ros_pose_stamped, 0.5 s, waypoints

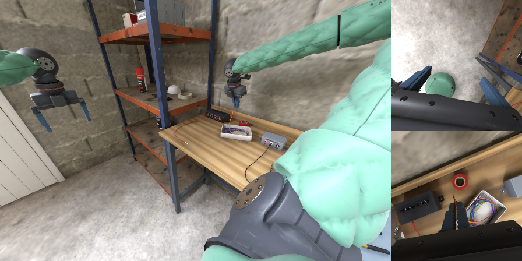R 391 -785 142, -10 -34 -93, -97 25 1, 6. L 793 -119 159, 0 0 -100, 0 -100 0, 110. Camera 116 -76 391, 55 -67 -50, -77 -63 0
right_pose: {position: {x: 0.3911, y: -0.7850, z: 0.1423}, orientation: {x: 0.603, y: -0.777, z: 0.107, w: 0.147}}
right_gripper: {position: 0.0056}
left_pose: {position: {x: 0.7926, y: -0.1190, z: 0.1589}, orientation: {x: -1.000, y: 0.000, z: 0.001, w: 0.001}}
left_gripper: {position: 0.1100}

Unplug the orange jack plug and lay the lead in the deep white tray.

right_pose: {position: {x: 0.3477, y: -0.7548, z: 0.0902}, orientation: {x: 0.422, y: -0.897, z: 0.106, w: 0.081}}
right_gripper: {position: 0.0000}
left_pose: {position: {x: 0.7923, y: -0.1196, z: 0.1583}, orientation: {x: -1.000, y: 0.000, z: 0.001, w: 0.001}}
